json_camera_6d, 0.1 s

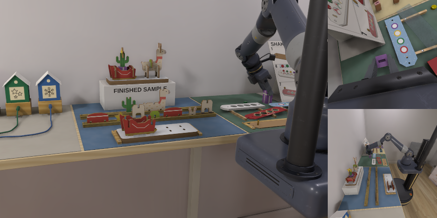R 467 -78 1444, 54 75 37, 26 28 -93, 29. Base. Camera 371, 3 -96 -28
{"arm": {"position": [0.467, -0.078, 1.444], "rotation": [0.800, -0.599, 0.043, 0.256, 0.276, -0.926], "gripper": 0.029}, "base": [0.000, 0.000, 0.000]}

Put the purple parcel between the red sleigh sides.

{"arm": {"position": [0.467, -0.091, 1.440], "rotation": [0.800, -0.599, 0.042, 0.256, 0.278, -0.926], "gripper": 0.000}, "base": [0.000, 0.000, 0.000]}
